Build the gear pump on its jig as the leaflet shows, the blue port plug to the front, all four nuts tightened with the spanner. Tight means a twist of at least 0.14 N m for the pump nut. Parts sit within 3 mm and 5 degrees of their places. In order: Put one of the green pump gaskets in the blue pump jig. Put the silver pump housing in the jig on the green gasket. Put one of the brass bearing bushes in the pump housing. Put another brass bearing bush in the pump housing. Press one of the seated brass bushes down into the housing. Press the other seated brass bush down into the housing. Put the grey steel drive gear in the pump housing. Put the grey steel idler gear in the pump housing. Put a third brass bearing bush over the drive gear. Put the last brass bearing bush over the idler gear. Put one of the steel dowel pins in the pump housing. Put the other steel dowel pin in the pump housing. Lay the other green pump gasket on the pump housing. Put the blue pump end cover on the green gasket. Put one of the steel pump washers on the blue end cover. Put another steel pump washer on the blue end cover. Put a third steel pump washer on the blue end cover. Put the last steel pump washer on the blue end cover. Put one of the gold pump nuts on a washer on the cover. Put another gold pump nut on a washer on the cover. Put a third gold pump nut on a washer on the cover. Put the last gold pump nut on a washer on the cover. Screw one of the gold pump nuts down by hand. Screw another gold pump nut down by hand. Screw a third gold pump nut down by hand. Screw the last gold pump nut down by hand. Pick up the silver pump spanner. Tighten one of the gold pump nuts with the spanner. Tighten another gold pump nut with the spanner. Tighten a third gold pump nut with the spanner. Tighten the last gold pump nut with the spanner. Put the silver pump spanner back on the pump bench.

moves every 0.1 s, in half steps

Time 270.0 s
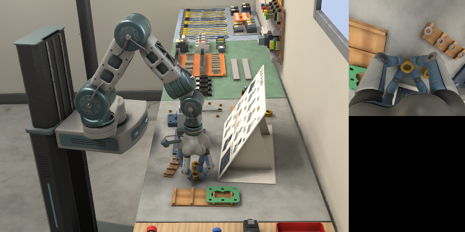C526 R505722588500600500553500585029t500476656i525500656m500524656r475500656e463599595

R500482500
R499460503500498500500
R499434513500492500500
R498416527500488500500
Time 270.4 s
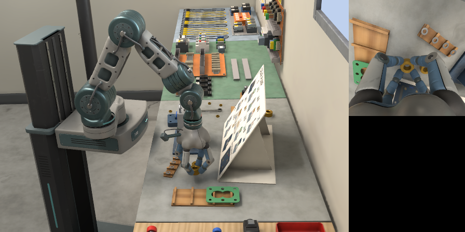C526 R505714589500600500550500586029t500476656i525500656m500524656r475500656e457596596

R498406546500484500500
R497406564498480501500
R496412578499478503500
R497418589501476502500
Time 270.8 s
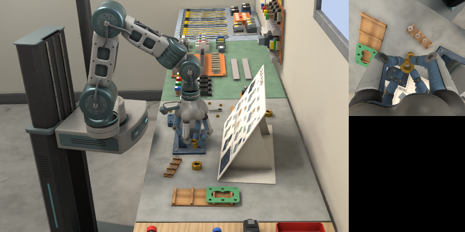C526 R504695601500600499538501592029t500476656i525500656m500524656r475500656e444590601

R497426595501476502500
R494432598501476502500
R497438604501476502500
R496444606503478501500
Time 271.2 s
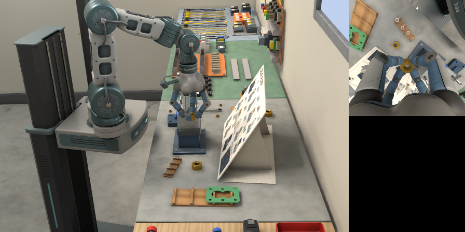C526 R503680622500600499521501598029t500476656i525500656m500524656r475500656e439588603

R495454605503480501500
R495466600501482502500
R497486584501486502500
R499506564500490500500
